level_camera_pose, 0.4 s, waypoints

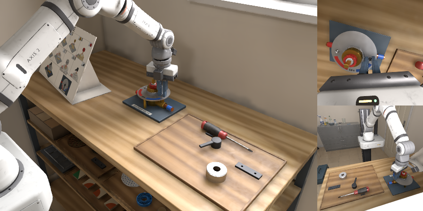R 10 560 1012, 1 100 1, 91 0 -42, 9. Base. Camera 639, 0 52 85, 100 1 0
R503640503501600501591500458009 B500500500

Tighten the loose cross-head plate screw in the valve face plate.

R503640503501600501600499504024
